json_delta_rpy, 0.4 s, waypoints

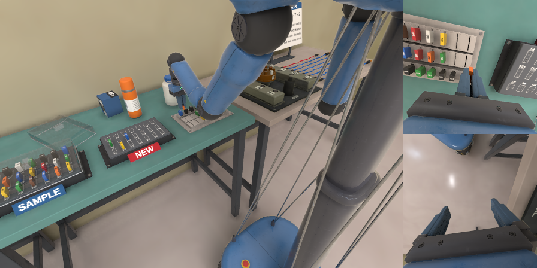R 211 -555 47, 0 0 -100, 97 24 0, 94. L 607 148 108, 0 0 -100, 0 100 0, 8. Base. Camera -234 568 614, 68 -42 -60, -56 -82 -6

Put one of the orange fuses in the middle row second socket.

{"right": {"position": {"x": 0.1, "y": 0.5, "z": 0.3}}, "left": {"position": {"x": -0.6, "y": 146.0, "z": 3.7}, "rotation": {"roll": 0.1, "pitch": 0.1, "yaw": 0.0}, "grip": 0.00}, "base": {"forward": -0.2, "left": -0.2, "turn_left": 0.0}}
